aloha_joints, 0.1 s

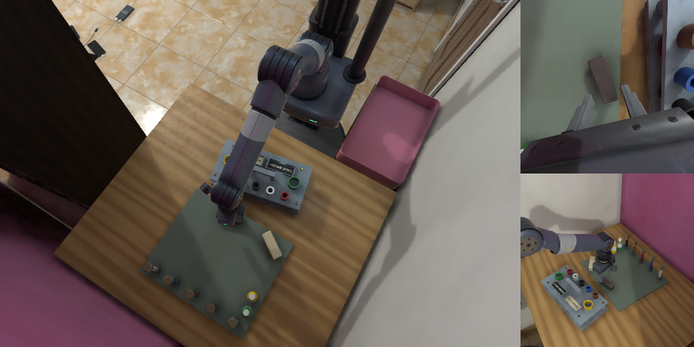R joints 1 55 58 0 66 -102, 641 -9 73, 0 0 -100, -98 -20 0, 48. Torso joints 472. Base. Camera 824 168 1116, -31 -14 -94, -44 90 1
[0.017, 0.968, 1.012, 0.003, 1.158, -1.787, 0.43, 0.472, 0.000, 0.000, 0.000]

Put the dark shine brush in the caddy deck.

[0.017, 0.982, 1.000, 0.002, 1.158, -1.796, 0.43, 0.472, 0.000, 0.000, 0.000]
